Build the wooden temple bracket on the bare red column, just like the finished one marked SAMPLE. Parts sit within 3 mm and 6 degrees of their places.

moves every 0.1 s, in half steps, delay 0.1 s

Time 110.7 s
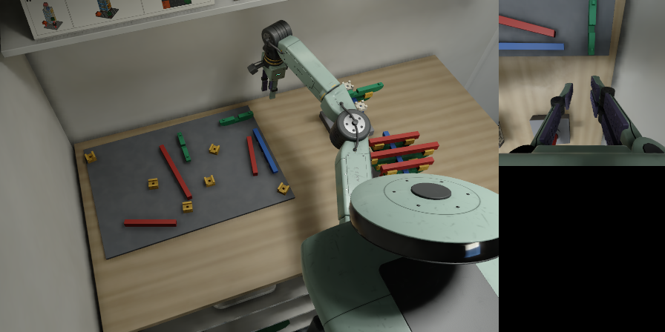C555 R515777522497600508464491593030e568737444

R412562504504498502500
R426564503504500502500
R444560502504500500500
R462558501
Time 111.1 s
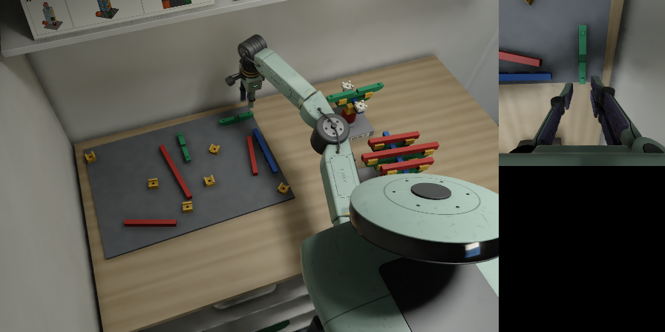C555 R497790522496599510464489593030e556744445

R478550500
R490538501502500502500
R498524500
R502514500
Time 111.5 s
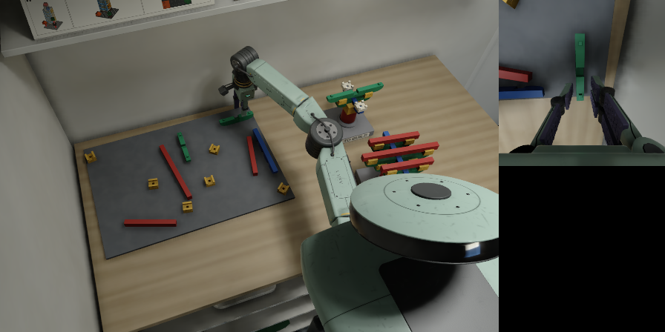C555 R493800522496599511464488592030e552749446

hold
R500502500
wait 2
R500518500
R500534500
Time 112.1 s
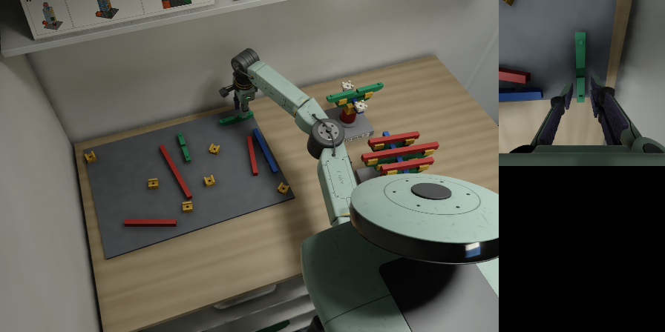C555 R493801522496599511464488592030e554750446

R500540500
R500530502
R500518500
hold
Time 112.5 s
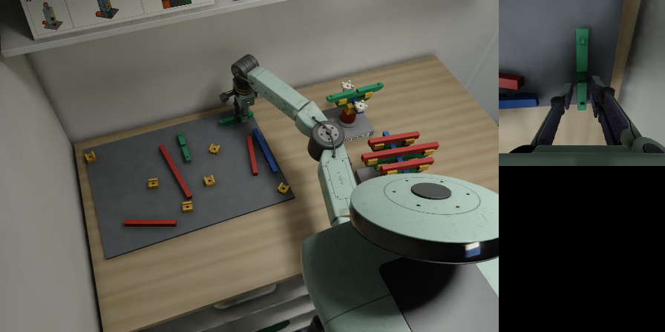C555 R493808522496599511464488592030e554753446

hold
R500498500500500500470
hold
hold
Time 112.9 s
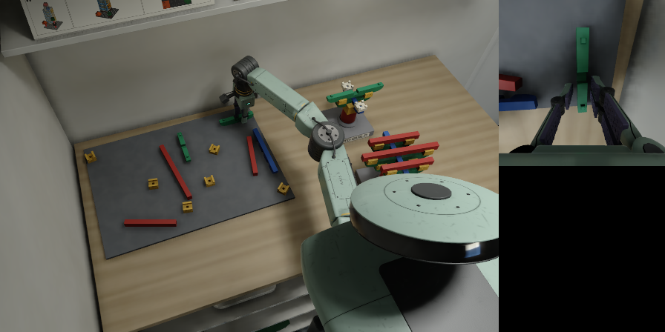C555 R493809522496599511464488592029e555753447

R500500500
hold
hold
hold
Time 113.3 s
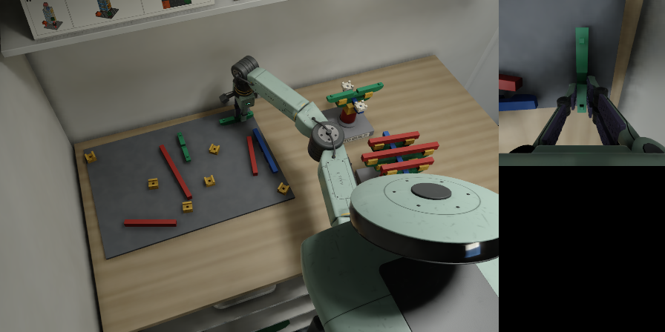C555 R493808522496599511464488592016e555753447

hold
hold
hold
R500480500
R502458500
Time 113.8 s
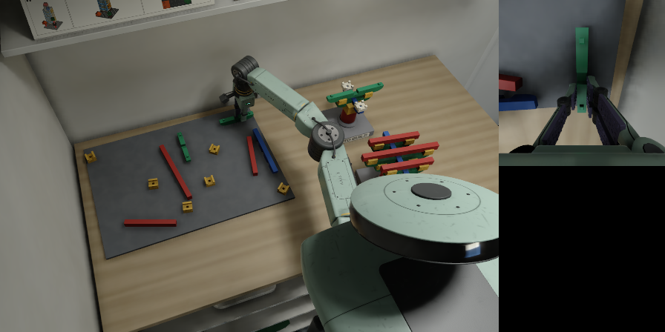C555 R493808522496599511464488592015e555753447

R510430499
R518418497498500500500
R534404496
R549404493496500498500
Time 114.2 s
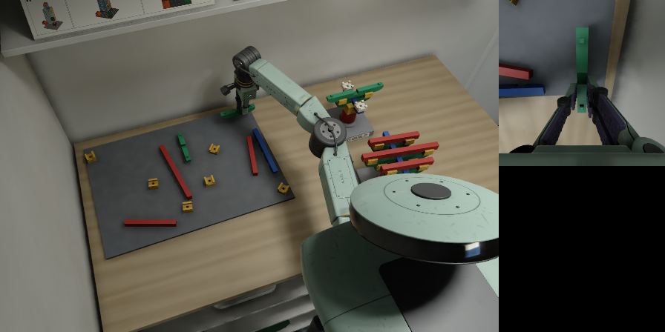C555 R495796522496599511464488592015e555747446

R567408491
R577416489496502498500
R589426488496502500500e563472492
R595436487494500500500
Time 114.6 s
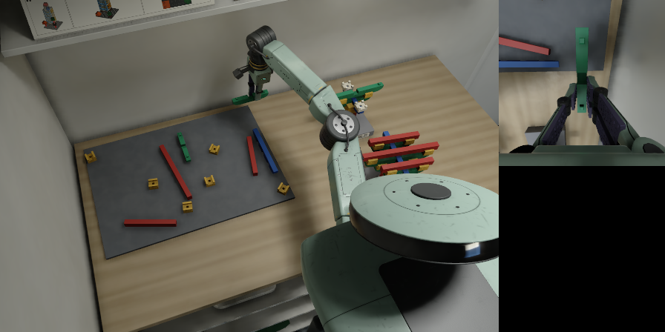C555 R508777520497599510464490593015e563738444

R603448485494500498500
R605454485
R609462486496502498500
R611468486
